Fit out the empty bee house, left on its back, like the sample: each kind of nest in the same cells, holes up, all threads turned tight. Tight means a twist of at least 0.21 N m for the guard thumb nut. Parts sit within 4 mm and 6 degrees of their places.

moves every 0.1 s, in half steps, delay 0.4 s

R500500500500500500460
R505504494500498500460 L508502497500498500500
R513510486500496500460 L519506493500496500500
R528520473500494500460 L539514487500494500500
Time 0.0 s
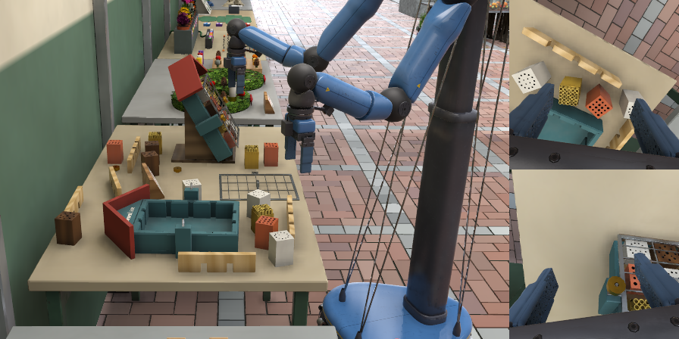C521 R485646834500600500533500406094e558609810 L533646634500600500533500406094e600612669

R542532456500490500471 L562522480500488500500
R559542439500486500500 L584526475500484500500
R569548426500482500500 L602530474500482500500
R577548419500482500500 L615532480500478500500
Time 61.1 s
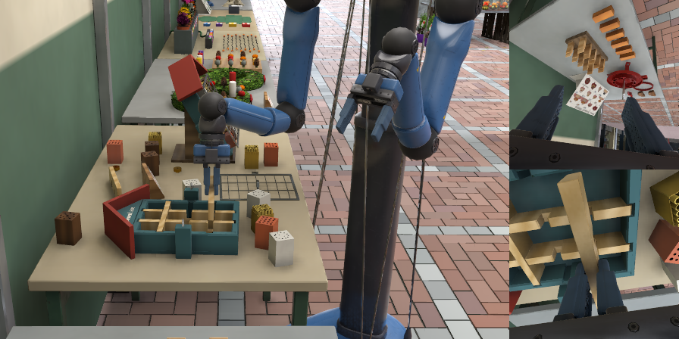C521 R476669630500597474600500502013e530632700 L557599558457571444580500440072e608624625

hold
hold
hold
hold
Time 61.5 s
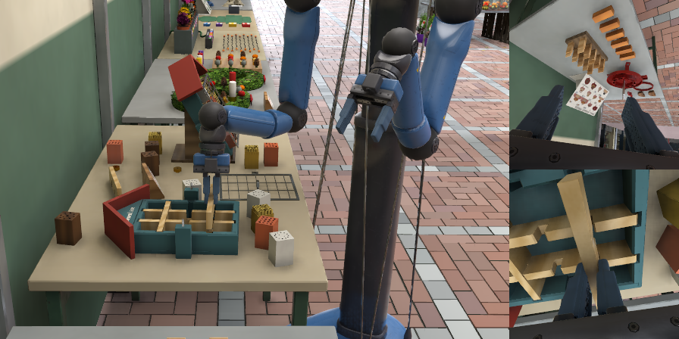C521 R476673630500597474600500501013e531632701 L557599558457571444580500440072e608624625

R498506499
R497514501
R499524502
R502534501
R500544500
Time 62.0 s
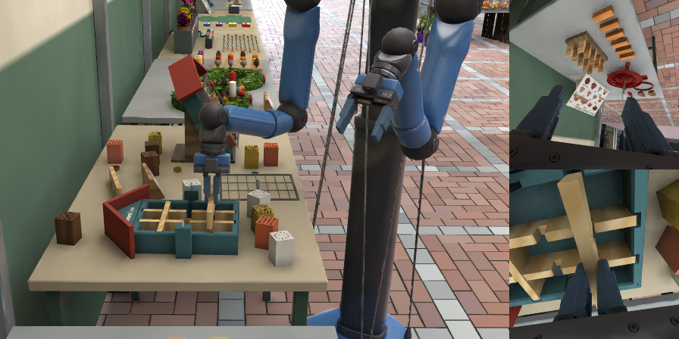C521 R476674630500597474600500501013e531632701 L557599558457571444580500440072e608624625

R500548500
R500538500
R500526500
hold
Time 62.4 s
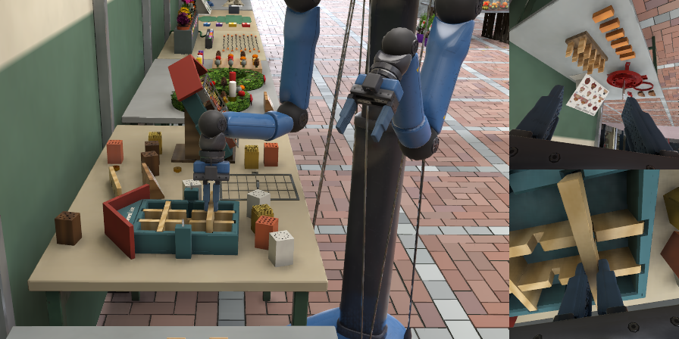C521 R476680630500597474600500501013e532632701 L557599558457571444580500440072e608624625

R499502502
hold
hold
R500502500500500500517
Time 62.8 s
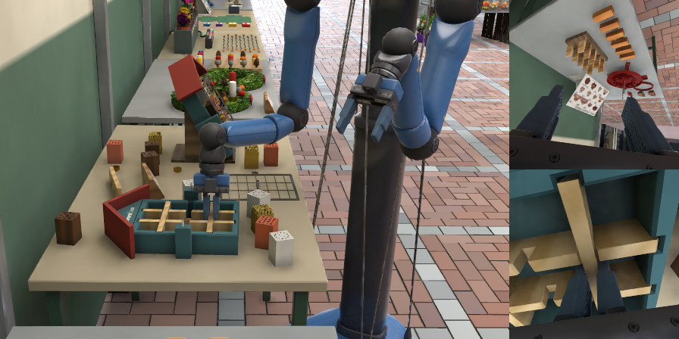C521 R476687630500597474600500501013e532632702 L557599558457571444580500440072e608624625

hold
hold
hold
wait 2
R502496501
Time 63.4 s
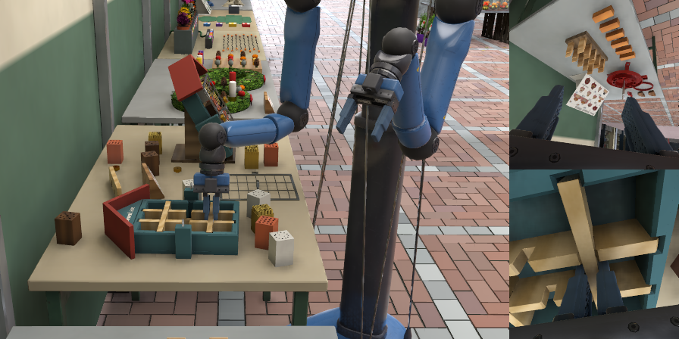C521 R476687630500597474600500501013e532632702 L557599558457571444580500440072e608624625

R502486501
R499472502
R494452504500504500500
R487436509500512500512
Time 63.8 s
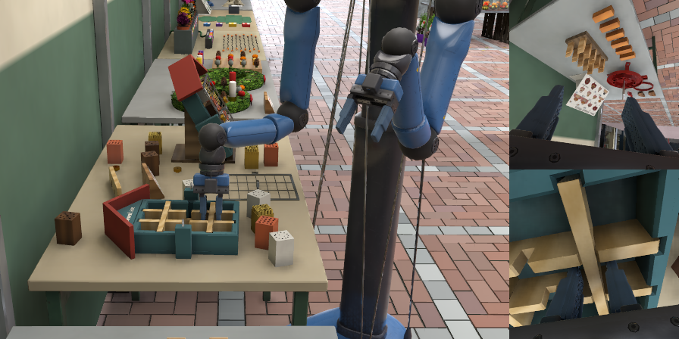C521 R476688630500597474600500501030e532632702 L557599558457571444580500440072e608624625

R471436524500528500500
R451446539500546500500
R427468559500568500500
R411488573500584500500
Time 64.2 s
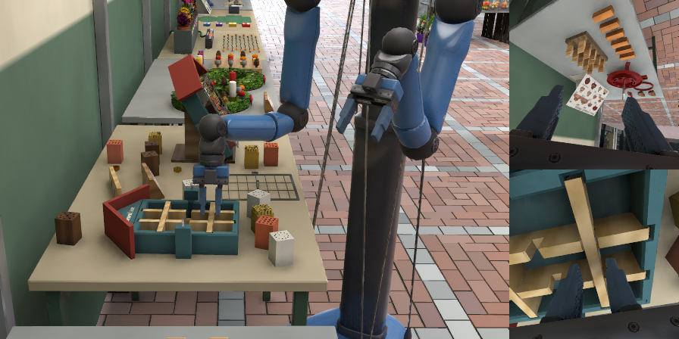C521 R474678631499597474600500497030e532632702 L557599558457571444580500440072e608624625

R403498581500592500500
R400502584500594500500
R401502584500596500500
R401500584502596501500
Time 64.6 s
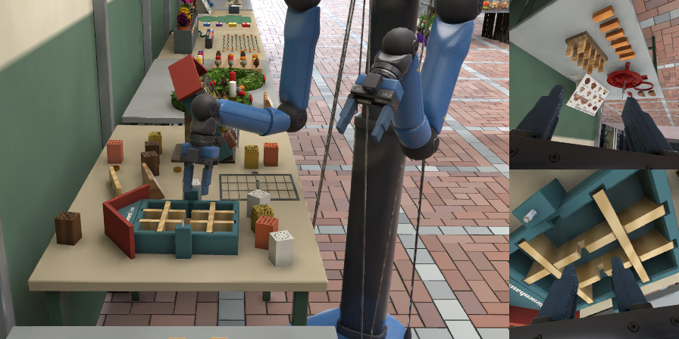C521 R459670644487597477586500450042e531632701 L557599558457571444580500439072e608624625

R403500585502596501500
R405500586502596501500
R405500586500596500500
R405500586500596500500
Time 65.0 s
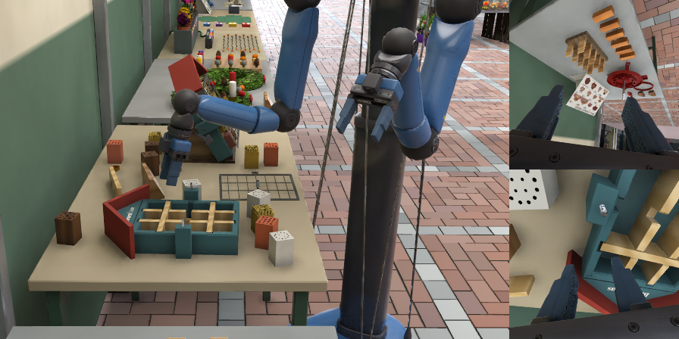C521 R437670662476597492530500405042e523631699 L557599558457571444580500439072e608624625

R408502585502596501500
R411502582502594501500
R422504574500584500500
R434512562500570500500
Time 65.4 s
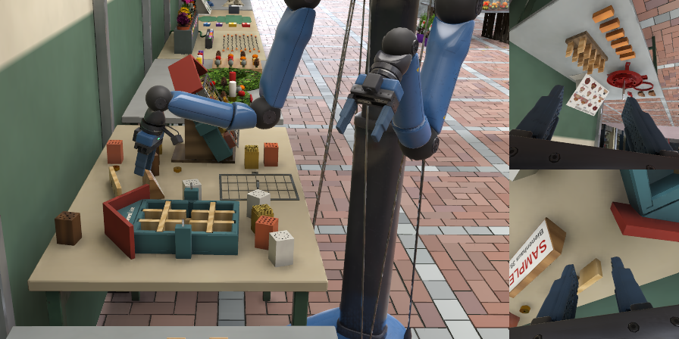C521 R416670682477597510458499409042e506627697 L557599558457571444580500439072e608624625

R454530543502550501500
R473544525502528501500
R489542510500512500500
R497530501499504502500
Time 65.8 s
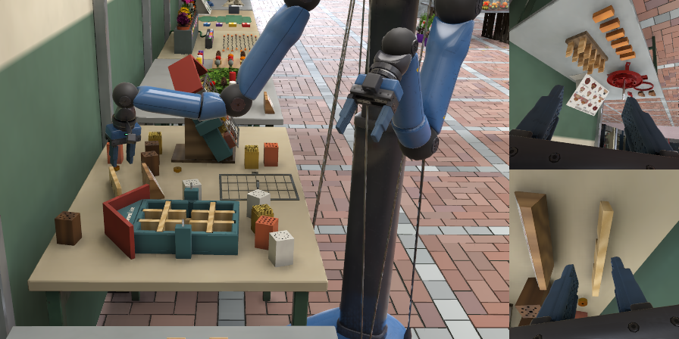C521 R400671697487597521415500448042e489619697 L557599558457571444580500439072e608624625

R501516498
hold
hold
R499508502500500500484
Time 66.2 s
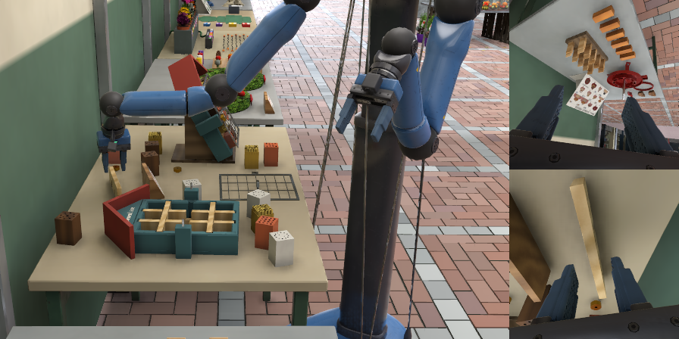C521 R395680702491597524406500466042e479612697 L557599558457571444580500440072e608624625

R497518505
R498528510
R497536512
R496530509
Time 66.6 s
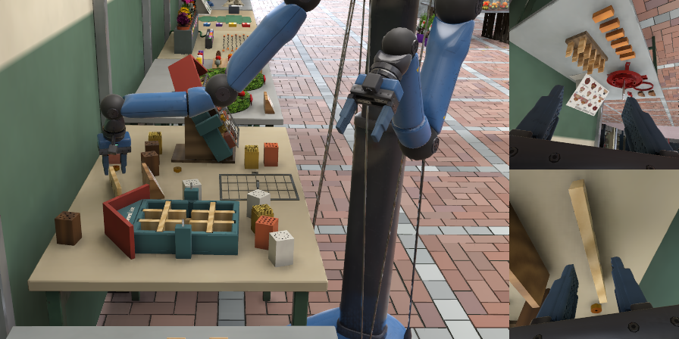C521 R395682702491597524406500466042e479612697 L557599558457571444580500440072e608624625

R497520505
R499510502
R502504501500500500474
R500502500
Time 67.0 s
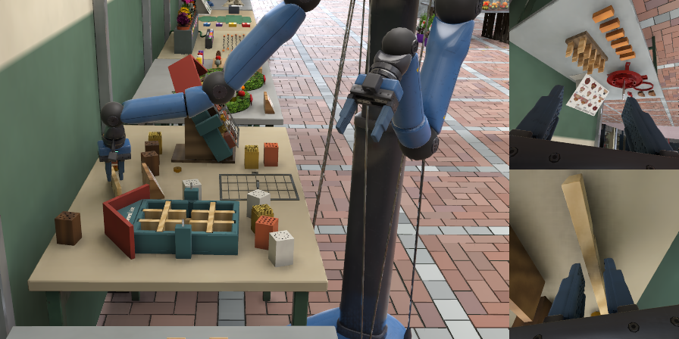C521 R394688704491597524406500466026e477610698 L557599558457571444580500440072e608624625

R499502502
hold
hold
R500490500
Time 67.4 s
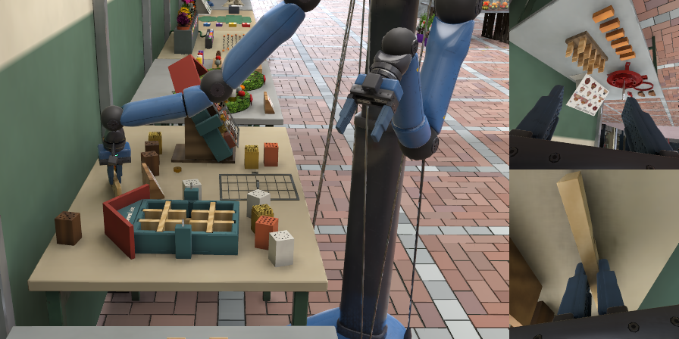C521 R394690704491597524406500466013e475609698 L557599558457571444580500440072e608624625

R500476500
R500448500
R500424500
R503404497501498498500
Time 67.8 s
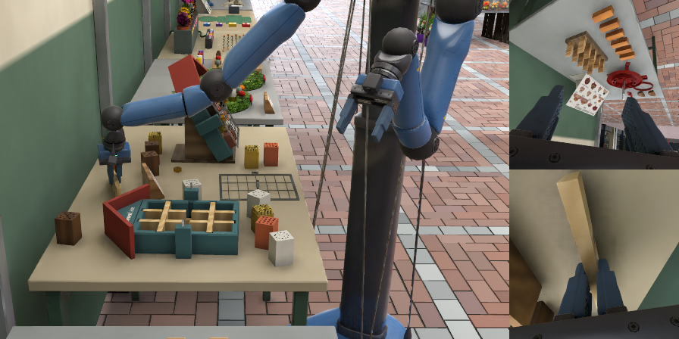C521 R394689704491597524406500466013e475609698 L557599558457571444580500440072e608624625

R507392494501492498500
R516404481500478500500
R529428465500464500500
R544456448501442498500
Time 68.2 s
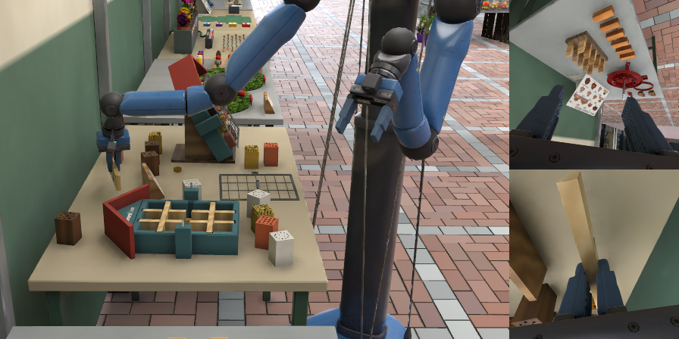C521 R394677704491597524406500466013e478612698 L556599558457571444580500440072e608624625

R556480431501424498500
R566494420502414501500
R570500416500410500500
R572502416501410498500
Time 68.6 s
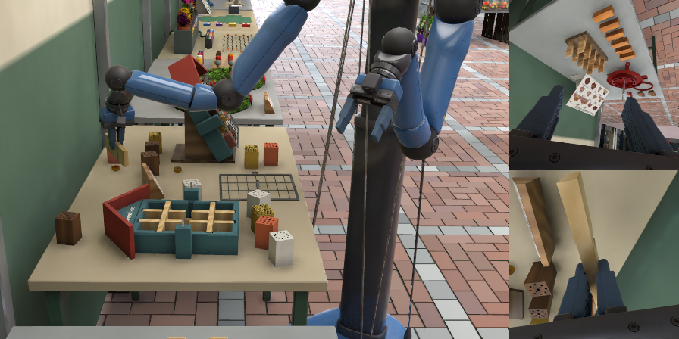C521 R400657697484597520420500440013e487617697 L556599558457571444580500440072e608624625

R572500416501410498500
R573502415498408499500
R573502415498408499500
R575500414501410498500
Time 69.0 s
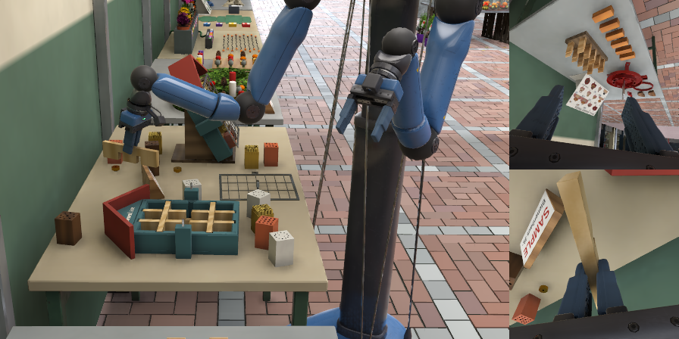C521 R413656680475596509467500405013e499624695 L557599558457571444580500440072e608624625

R577500414501410498500
R577502414498408499500
R576502416498408499500
R576502421499412497500
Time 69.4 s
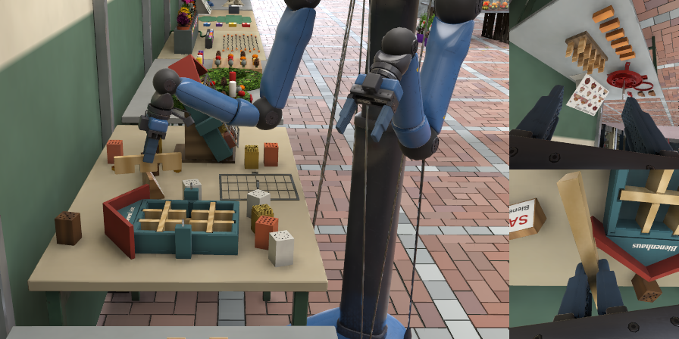C521 R432656659477597490544501410013e514629695 L557599558457571444580500440072e608624625

R572508425499418497500
R557526438498432499500
R542546456500450500500
R527558475500470500500
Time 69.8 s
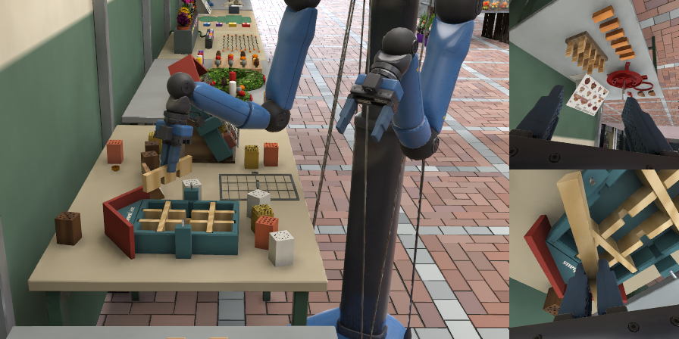C521 R449657641489597477592500460013e518630694 L557599558457571444580500440072e608624625

R512558488498486499500
R504546495
R502530501500498500500
R500514500
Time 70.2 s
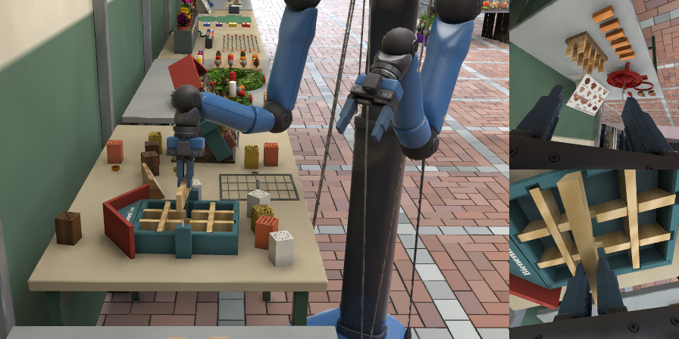C521 R459666631500597475600500499013e520630693 L557599558457571444580500440072e608624625

R500504500
hold
hold
hold
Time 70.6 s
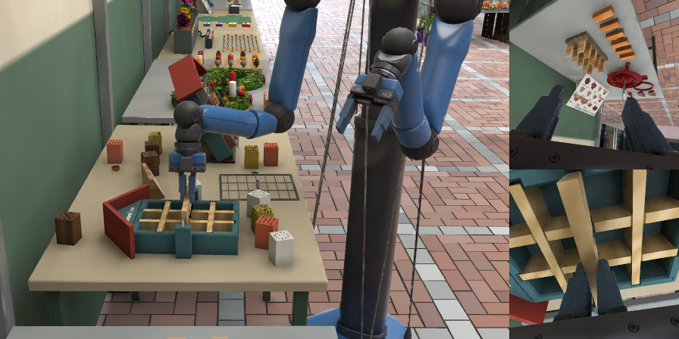C521 R460674630501597474600500502013e521630694 L557599558457571444580500440072e608624625

hold
R499498502
hold
R502498501
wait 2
R500506500500502500500
R500514500
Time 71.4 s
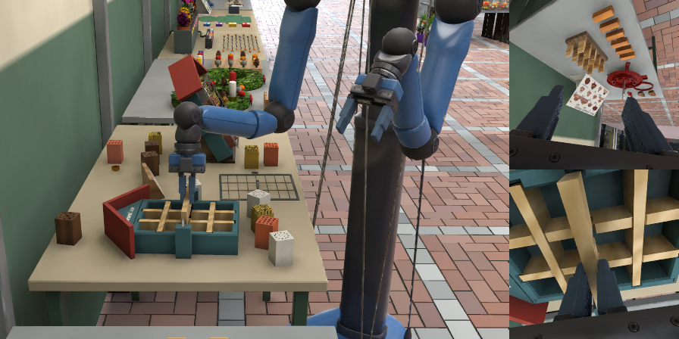C521 R460673630501597474600500502013e521630694 L557599558457571444580500440072e608624625

R500524500
R500532500
R500542500
R500550500
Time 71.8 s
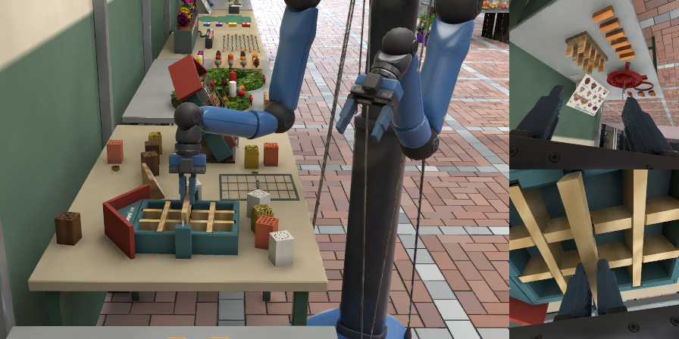C521 R460675630500597474600500501013e522630694 L557599558457571444580500440072e608624625

R500540500
R499524502
R501510503
hold
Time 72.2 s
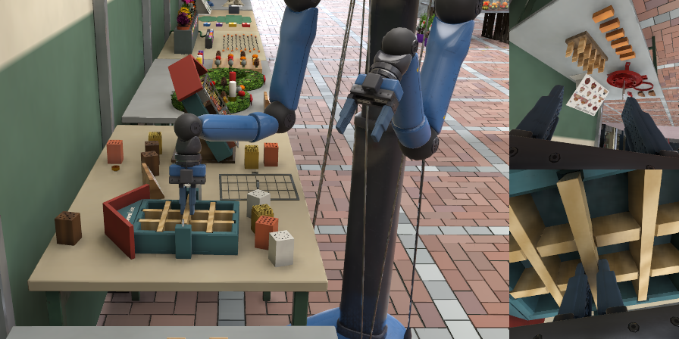C521 R460683630501597474600500501013e522630694 L557599558457571444580500440072e608624625

R500502500
R500502500
R500502500500500500517
hold
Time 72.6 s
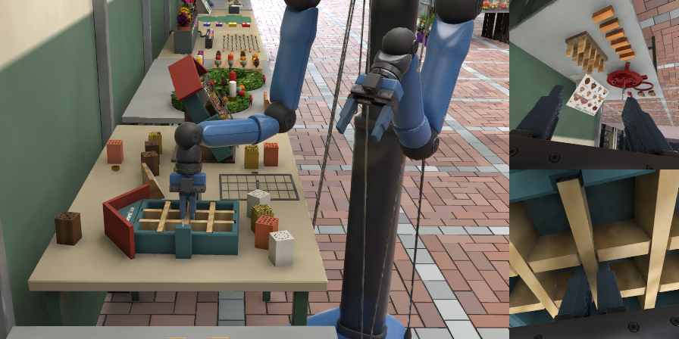C521 R460688630500597474600500501013e522630695 L557599558457571444580500440072e608624625

hold
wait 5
R500496500
R500486500
R499474502500502500500
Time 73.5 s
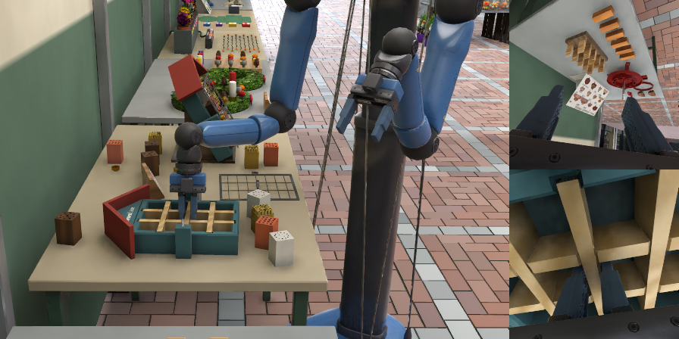C521 R460688630500597474600500501030e522630695 L557599558457571444580500440072e608624625

R496458509500506500500
R489442519500512500540
R473436538499526502500
R459438560497542503500
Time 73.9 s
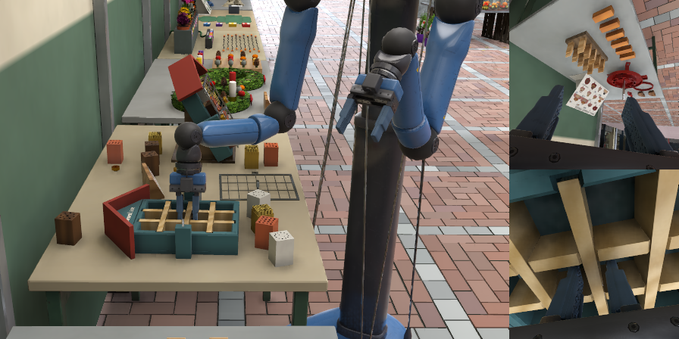C521 R460687630500597474600500501030e522630695 L557599558457571444580500440072e608624625

R447452581497556503500
R439466593496564505500
R436472600496566505500
R435476602496568505500
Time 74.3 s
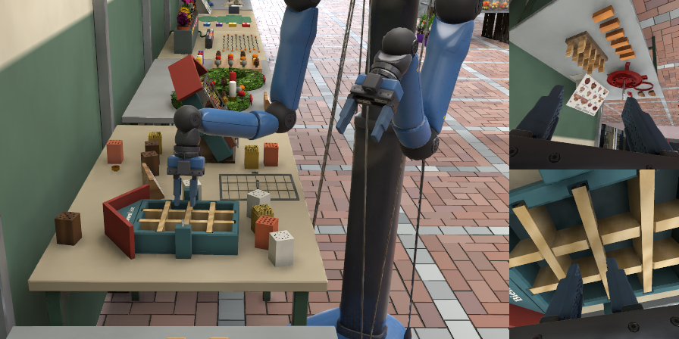C521 R455673636495596474599501485045e523631697 L557599557457571444580500440072e608624625

R434476600497568505500
R435474602497568505500
R434472604497568505500
R435474602497568505500
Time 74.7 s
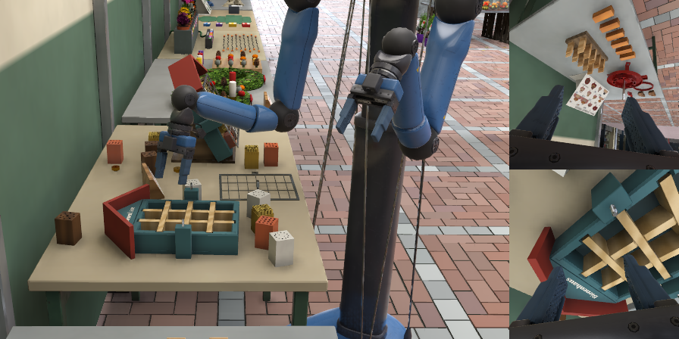C521 R444666655482595475584502446070e525631700 L557599558457571444580500439072e608624625

R436474605499568506500
R438474606501568507500
R438474606502568505500
R438474606502568505500
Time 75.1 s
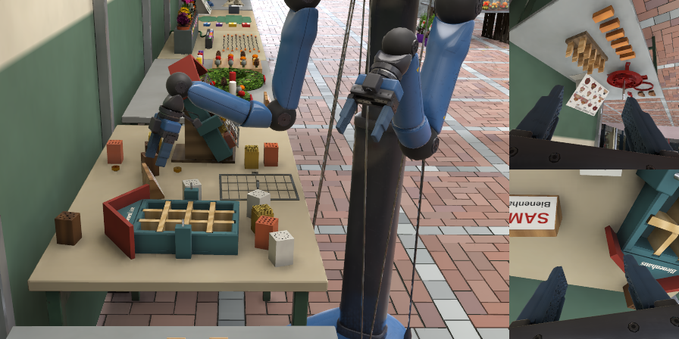C521 R429660678468594486545502411070e522631702 L557599558457571444580500439072e608624625

R438472606502568505500
R441472605504568506500
R442474606504568506500
R442474606505568504500
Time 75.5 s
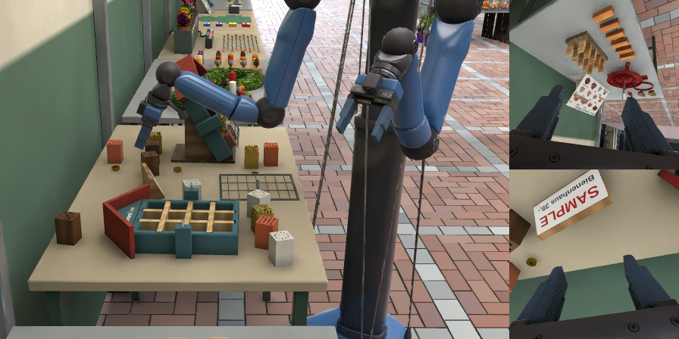C521 R414654704461592507487502401070e509628704 L557599558457571444580500439072e608624625

R442472606505568504500
R443472604506568505500
R444472602506566505500
R446472598505564504500
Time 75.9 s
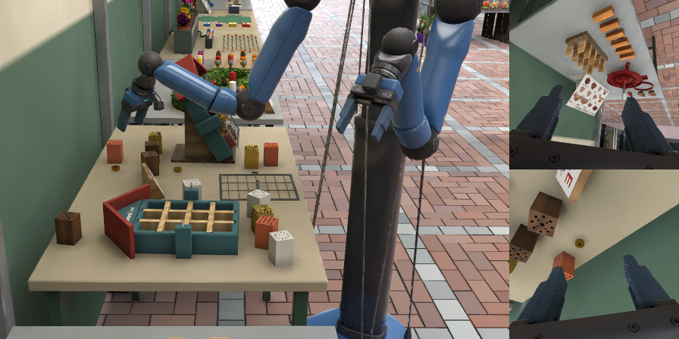C521 R401648728467590528439502421070e493621708 L557599558457571444580500439072e608624625

R453476586505558504500
R463478571505548504500
R474484547503532503500
R485490528501520503500
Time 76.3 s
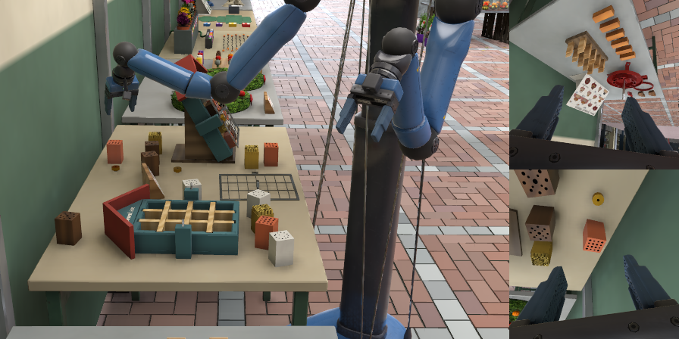C521 R389642751484588544408502462070e473606715 L557599558457571444580500439072e608624625

R493494510
R497496501
hold
hold
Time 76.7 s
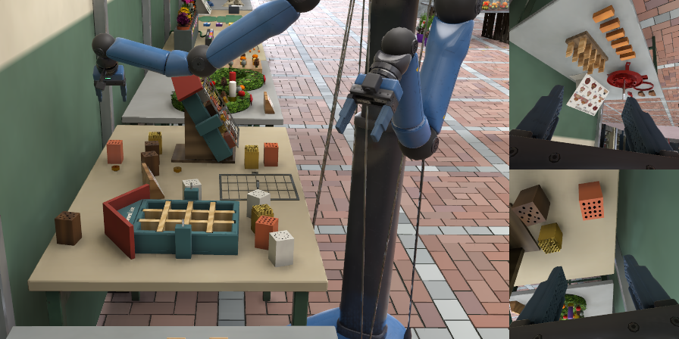C521 R382638765497587550400501492070e462593719 L556599558457571444580500439072e608624625

hold
hold
R500500500
hold
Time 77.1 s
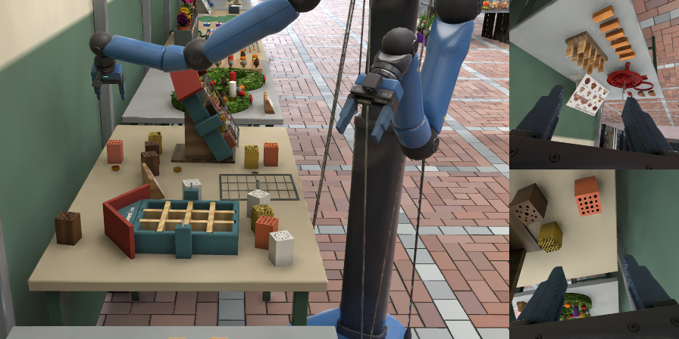C521 R381638766498587550400500496070e461591720 L557599558457571444580500440072e608624625

R501500498
hold
R500500500
hold
R500502500 L500502500
R500512500e498510499 L500512500e500514500
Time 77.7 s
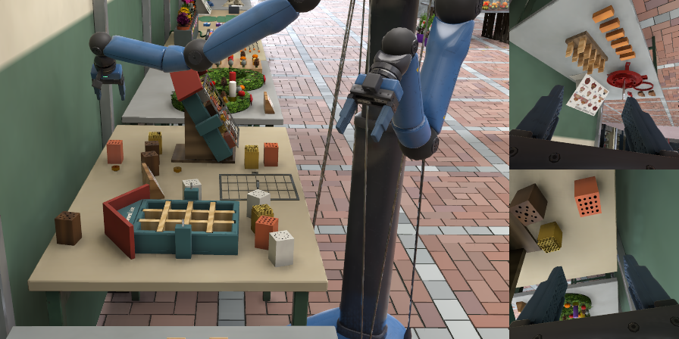C521 R381638766498587550400500496070e461591720 L557599558457571444580500440072e608624625

R500526500e498526499 L500526500e500528500
R500538500e500536500 L500538500e502538501
R500546500e500538500 L500546500e506542507
R500546500e500538500 L500546500e506542507
R500540500e498538499 L500540500e501540503
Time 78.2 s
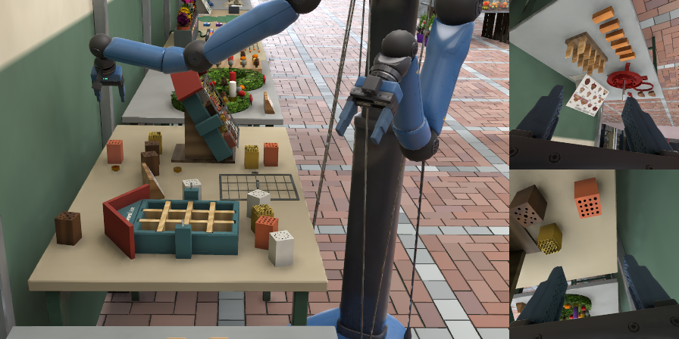C521 R381641766498587550400500496070e460593720 L557602558457571444580500440072e609627626

R500536500e498538499 L502538501e500540500
R502536501e500538500 L502538501e500540500
R502536501e500538500 L500534500e499538497
R500536500e498538499 L500534500e499536497
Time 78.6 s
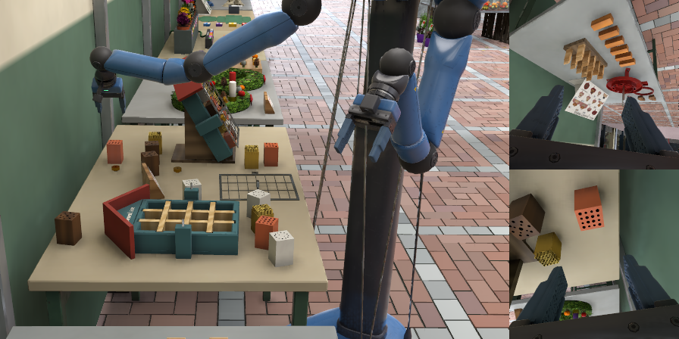C521 R381652766498587550400500496070e460602720 L556612558457571444580500440072e609636627

R500536500e498538499 L500536500e499538497
R500536500e498538499 L500538500e500540500
R500536500e498538499 L500538500e500540500
R500538500e498538499 L502538501e500540500
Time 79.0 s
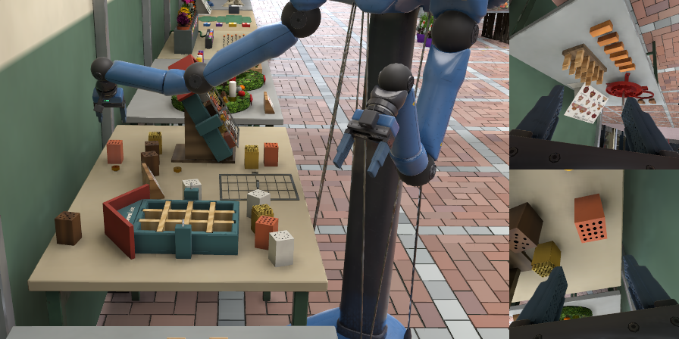C521 R381659766498587550400500496070e461608720 L557619558457571444580500440072e609642627

R500536500e500538500 L500536500e499538497
R502528501e500538500 L500528500e494534493
R502514501e500526500 L500514500e493522490
R500504500 Le498508495
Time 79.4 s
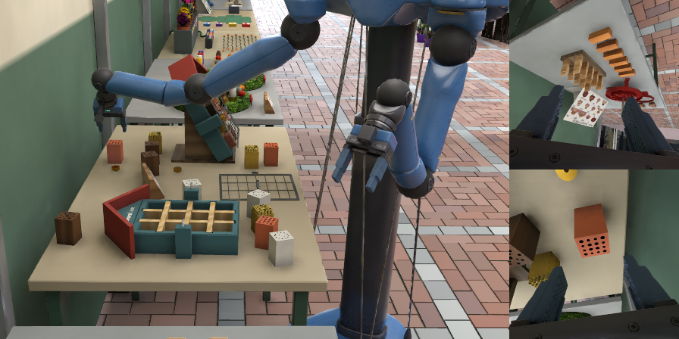C521 R381667766498587550400500496070e460617720 L557628558457571444580500440072e609651627

hold
hold
hold
hold
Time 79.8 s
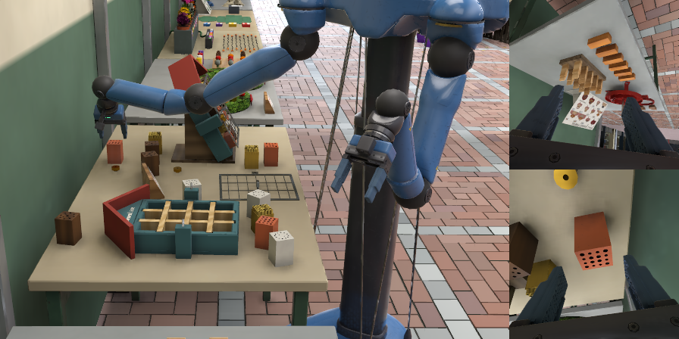C521 R381672766498587550400500496070e460625720 L556633558457571444580500440072e608658625

R500510504500500500490
R498520510
R496532518
R498540523501500498500
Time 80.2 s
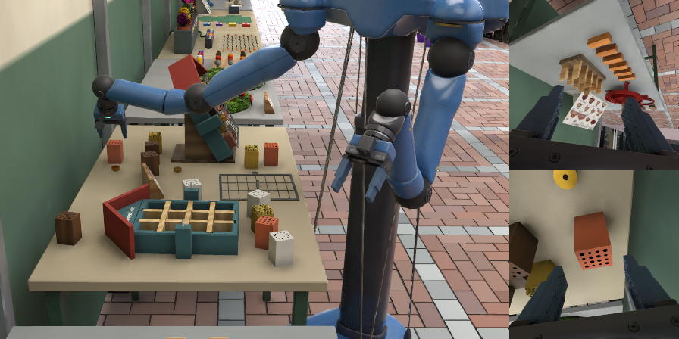C521 R381672766498587550400500496070e460625720 L557633558457571444580500440072e608658625

R501536522
R500522515
R499512506
R499504502499500502460
